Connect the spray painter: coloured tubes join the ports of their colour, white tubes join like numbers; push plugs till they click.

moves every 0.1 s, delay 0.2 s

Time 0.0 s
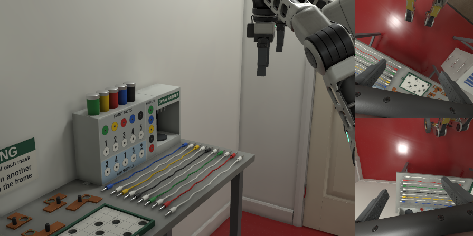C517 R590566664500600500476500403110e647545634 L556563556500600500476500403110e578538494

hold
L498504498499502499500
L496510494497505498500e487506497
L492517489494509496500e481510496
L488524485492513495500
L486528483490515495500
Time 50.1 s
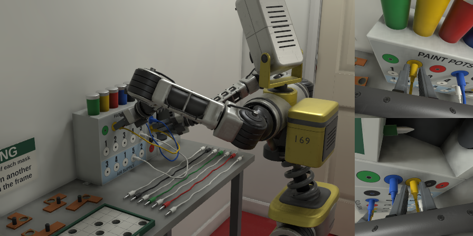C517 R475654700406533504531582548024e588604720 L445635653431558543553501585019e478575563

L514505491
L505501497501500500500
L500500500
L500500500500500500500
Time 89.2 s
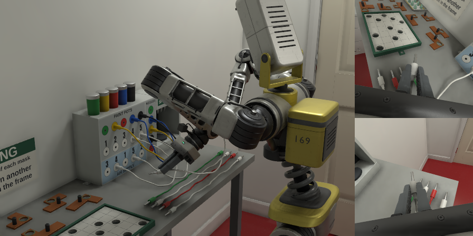C517 R541655696489557581599500514012e568585709 L485656609422558476470499595013e486577589

R469483480500482500500 L490486512500519500500
R466484479500481500500 L488487513500519500500
R463485479500481500500 L485489515500519500500
R461487479500481500500 L484490517500519500500
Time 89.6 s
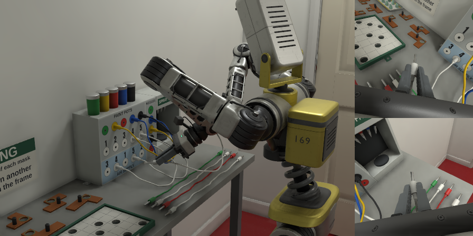C517 R530649688470557576593500537012e565579705 L481651613418558496495500600013e486569581

R459490480500481500500 L484492519500519500500
R457492481500481500500 L483493520500519501500e490502471
R456495483500481501500 L481495522500519500500e484514465
R454498487500481501500 L478497523500519500500e482520462
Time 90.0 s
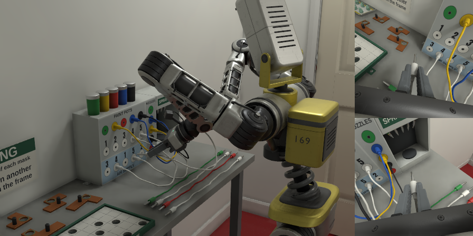C517 R513644680450558565579499561012e562575701 L474647621420557519523500597013e484566571

R454503497500481500500e504506506 L473499525500518500500e484523463
R455510508499482500500e507512511 L470502526501517500500e486526466
R462523517499487500500 L469505523501513500500e488529473
R470533520500492500500 L472508519500508500500e490529485
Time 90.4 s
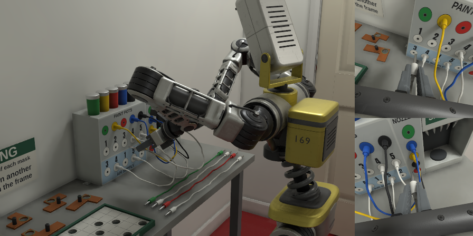C517 R491646679433557548558500581012e563576702 L461647633429557540549500587013e477576555

R480540516 L480511514500504500500e493526495
R486541510e490533502 L487512511e495518503
R489541503e488536500 L494511510
R490538498e489536498 L498510512
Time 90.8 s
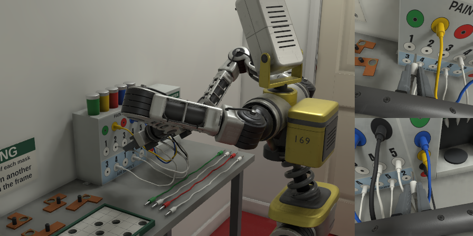C517 R483660684431557544554499584012e560588704 L453651638431557544554500584013e474586552

R488531494e490534496 L501508515
R486522491 L502507517
R486513492 L502503516
R489507494 L501503512
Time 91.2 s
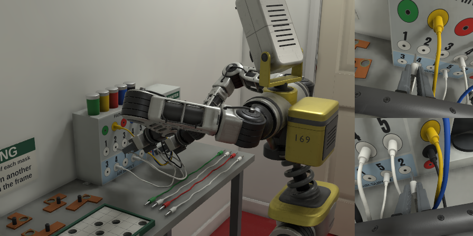C517 R477673682431557545554500584012e555601702 L453654644431557544554500584013e473588559

R494501497 L500500507
hold
hold
R500500501
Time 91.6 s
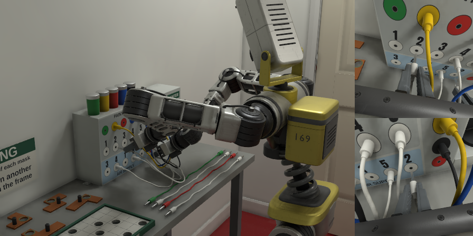C517 R475675680431557544554500584012e553603700 L453655647431557544554500584013e473588563

hold
hold
R499501501
hold
hold
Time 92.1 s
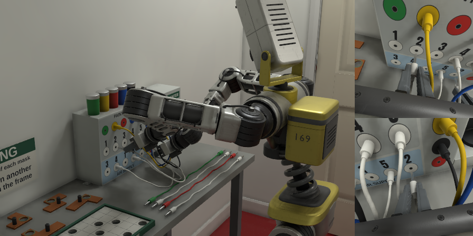C517 R474675680431557544554500584012e553603700 L453655647431557544554500584013e473588562

hold
L499500500
R498500502 L497500501
R495501503 L495500503
R493501504 L494500504
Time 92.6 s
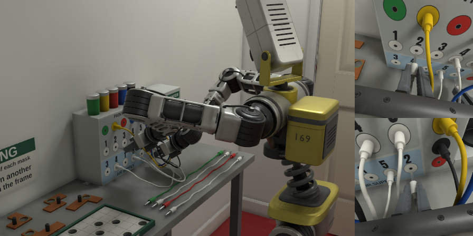C517 R474675680431557544554500584012e553603700 L453655647431557544554500584013e473588562

R492500505 L493500505
R490499507 L490500506
R488500508 L488500508
R487499510501501501500 L486499507500499501500
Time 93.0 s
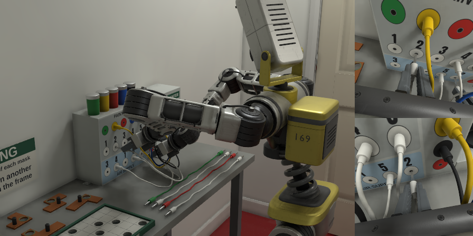C517 R471675682431558544554500584013e552603699 L450655649431557544554500584013e473589563

R487498512502501502500 L485498507501498502500
R484497515503501502500 L482498508501498503500
R485497515503502502500 L481497507501498503500
R483497517 L479497508
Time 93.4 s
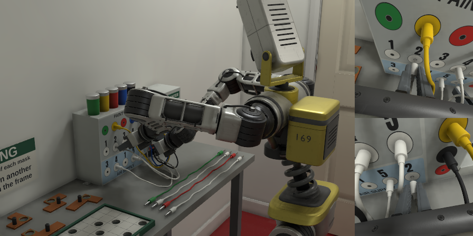C517 R468675684431557544554499584012e551604698 L447655651431558544553500585013e474589565

R481497518503502504500 L478497509502498504500
R479497520 L478497509
R480497520 L478497508
R483497518 L479497507
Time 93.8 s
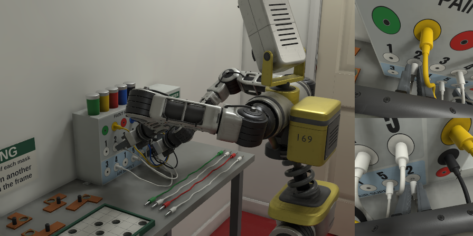C517 R467675685431557545554499584013e551604697 L445655653430557543553500585013e474590567

hold
hold
hold
R493499509501501502500 L490498503501499502500
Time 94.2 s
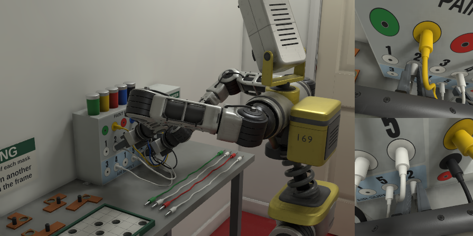C517 R465675686431557545554499584012e551604697 L445655653431558543553500585013e474590567

R500500502500500500500 L499499499500500501500
R501500500 L501500499
R501501500500500500512 L500500499500500500511
hold
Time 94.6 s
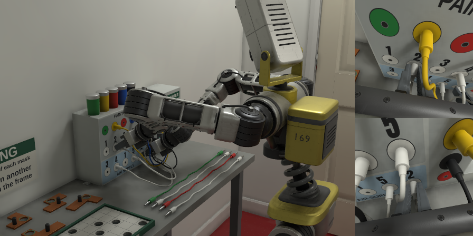C517 R465675686431557545554499584012e551604698 L445655653431558543554501584013e473589566

hold
hold
R501500500 L501499500
R506496496 L506496497
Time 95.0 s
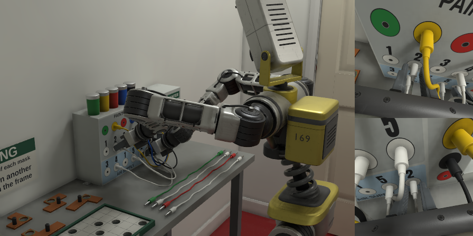C517 R466675686431557545554499584024e551604698 L445655653431558543554500584024e474589566

R511491491500501500500 L511493494500499500500
R518486484 L515490491
R523483480499502500500 L517488489
R526481479499503500500 L518487488500499501500
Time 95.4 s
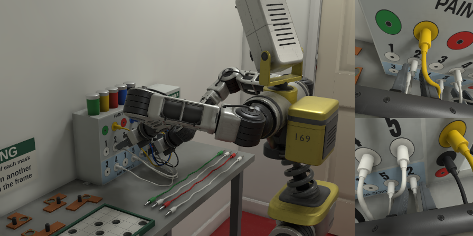C517 R471672682431557545554499584024e552602699 L449652650431558543553501585024e474588564

R528480478499504501500 L518488488500497500500
R533478477499505501500e499486498 L519490485500496500500
R538475478499507501500 L519492481500494500500
R543473483499510501500 L519495475500492500500
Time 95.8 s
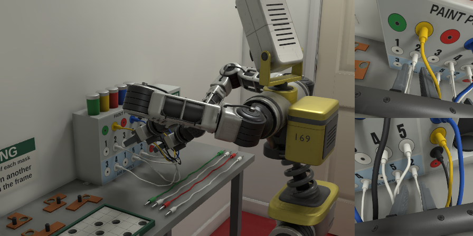C517 R483663673433557548559501581024e553597700 L457647645429558541550501587024e474584561

R546475491499513500500 L517499471500489500500
R547478501499516500500 L515503469500486500500e501501504
R546482509499519501500e503490501 L513507468500483500500e500503508
R542488517499520501500e504482500 L511508471501482500500e500506511
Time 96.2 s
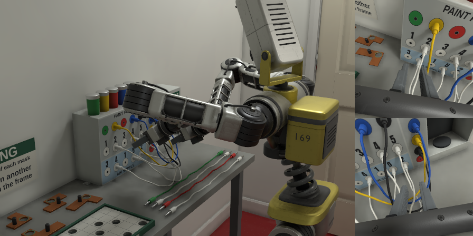C517 R502653669442557558572503569024e554593700 L464646633424557529536500593024e474583560

R537494523500519500500e505478499 L509508473501481500500
R533499526500519500500e507479501 L508508476500481500500
R531502528500520500495e507480501 L508507479500481500495
R529505528500520500500e507481500 L508508481500481500500e501506517
